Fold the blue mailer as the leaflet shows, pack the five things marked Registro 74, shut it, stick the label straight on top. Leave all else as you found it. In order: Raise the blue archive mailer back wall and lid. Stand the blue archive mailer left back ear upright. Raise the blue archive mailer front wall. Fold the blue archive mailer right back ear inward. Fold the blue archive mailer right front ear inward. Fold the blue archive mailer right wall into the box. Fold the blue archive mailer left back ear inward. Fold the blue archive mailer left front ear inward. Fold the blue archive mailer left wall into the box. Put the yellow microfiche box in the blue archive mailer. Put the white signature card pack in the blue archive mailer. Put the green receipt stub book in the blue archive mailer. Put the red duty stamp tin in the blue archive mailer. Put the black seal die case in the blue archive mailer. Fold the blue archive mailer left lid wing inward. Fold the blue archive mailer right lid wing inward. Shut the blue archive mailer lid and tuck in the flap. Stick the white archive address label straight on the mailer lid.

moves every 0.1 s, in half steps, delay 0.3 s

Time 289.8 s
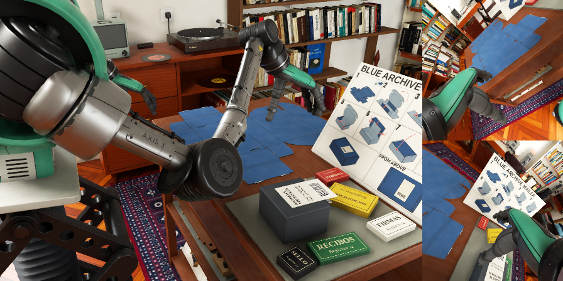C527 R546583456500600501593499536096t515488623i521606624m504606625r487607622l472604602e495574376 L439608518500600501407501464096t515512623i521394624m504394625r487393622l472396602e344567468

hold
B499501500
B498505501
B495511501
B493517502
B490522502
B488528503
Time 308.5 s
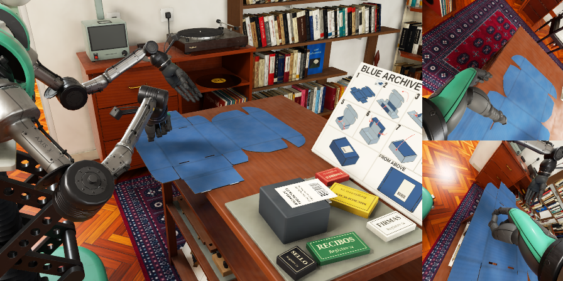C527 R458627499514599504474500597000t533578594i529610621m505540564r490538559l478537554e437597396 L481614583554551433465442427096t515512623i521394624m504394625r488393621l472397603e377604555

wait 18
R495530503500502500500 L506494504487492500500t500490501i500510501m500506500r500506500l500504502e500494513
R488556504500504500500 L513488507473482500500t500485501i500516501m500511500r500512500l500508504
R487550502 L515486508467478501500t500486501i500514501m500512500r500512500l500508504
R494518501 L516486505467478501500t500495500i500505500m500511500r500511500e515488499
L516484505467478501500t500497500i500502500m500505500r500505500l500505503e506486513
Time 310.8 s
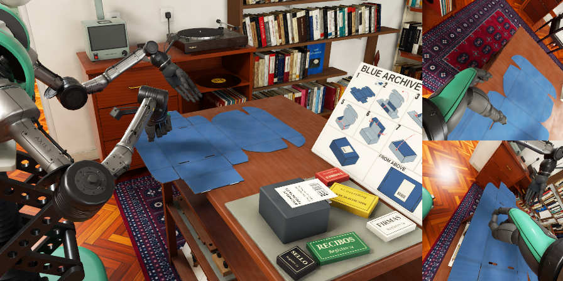C527 R457628499514599504474499597000t533578594i529610621m505540564r490538559l478537554e436597396 L481614583556549433466440428096t515510623i521396625m504395625r488394622l472396603e377603555

L515486508467478501500t500498500m499500500r500504500l500505502e504488513
L515486508467478501500t500495500i500502500m500499500e511492504
L517484507467478501500t500499500i500501500m500502500e508492503
L518488505467478501500e504492507
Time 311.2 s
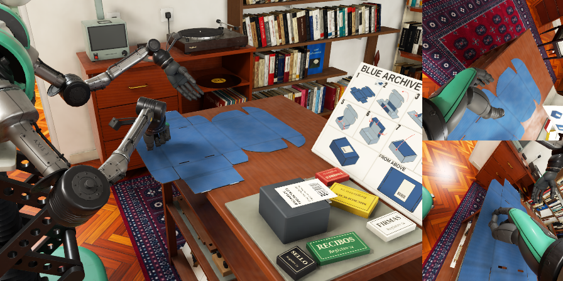C527 R456634499514599504476499597000t533578594i529610621m505540564r490538559l478537554e434599395 L485610585566533433477424440073t515498624i521409625m504409625r488409621l472404607e379601557

L516490505467476501500l500497499
Ri501500501 L518492505467478501500
R500500500 L522496505467478501500e506492504
R500506500 L528510506467478501500e507490505
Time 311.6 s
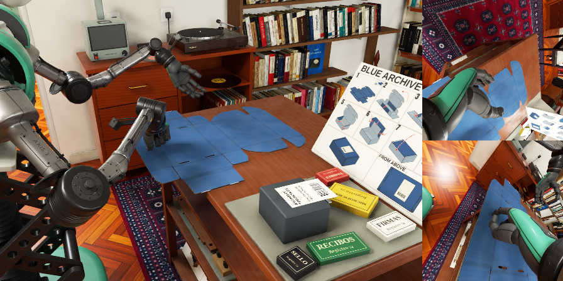C527 R456635499513599504476499597000t533578594i528610621m505540564r490538559l478537554e434599395 L489607587576518438485411456069t515495624i521411625m504409625r488410621l473412609e381599558

R500512500i501502499 L533530508469478500500e509488504
R500516500 L540560505478486500500e519482502
R500516500 L543582505e526474503
R500516500 L529564504498498501500e522480500
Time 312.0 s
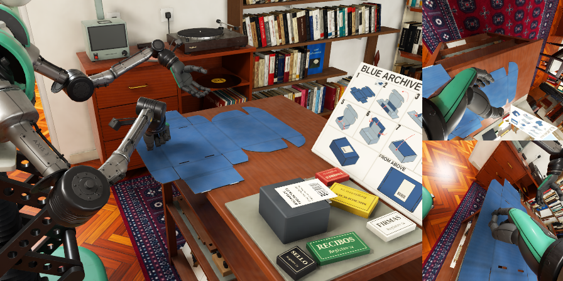C527 R456635499514599504476499597000t533578594i529610622m505540564r490538559l478537554e434599395 L494606588585505448491403476069t515495624i521411625m504410625r488410621l473409609e382598558

R500514500i501500500
R498508501i500499500
hold
hold
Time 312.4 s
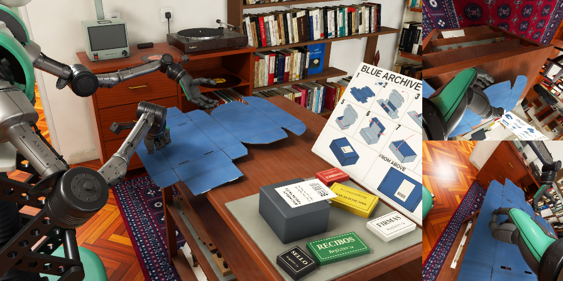C527 R456638499513599504476499597000t533578594i529611621m505540564r490538559l478537554e433600395 L502619589588500453492401487069t515495624i521411625m504410625r488410621l473409609e387593559

Ri500499500
hold
Ri500498501 L501500497
L502500495
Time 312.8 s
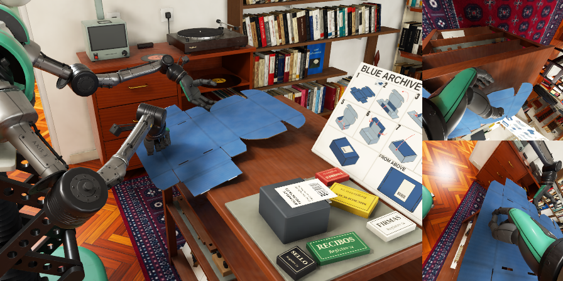C527 R456639499513599504476499597000t533578594i529611621m505540564r490538559l478537554e433600395 L502619589588500453492401486069t515495624i521411625m504410625r488410621l473409609e387593559

L513500485
L528498475
Ri499498501 L540498464
L544498463
